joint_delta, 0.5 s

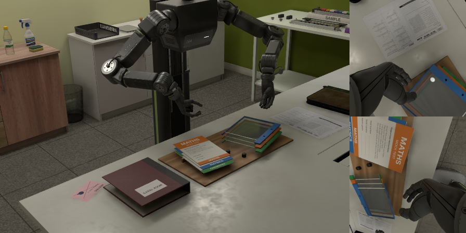R joints -24 48 9 121 -105 62 -44, 393 -260 138, 56 80 -20, -11 -17 -98, 22, tips 13 22 104, 20 57 105, 5 56 106, -8 34 55, -18 33 50. L joints 61 33 -82 94 -116 63 -21, 522 34 111, 22 -80 -56, -3 -58 82, 24, tips 13 -21 105, 18 -57 105, 3 -57 105, -10 -58 102, -23 -60 92. Torso joints 752. Base. Camera 1718 -1512 920, -70 59 -41, 65 76 -3

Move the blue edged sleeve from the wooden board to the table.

R497500503503500500500501t500500500i500500500m500500500r500500500l500500500 L500501500504498501503501t500500500i500501500m500500500r500500500l500500500 B495500500
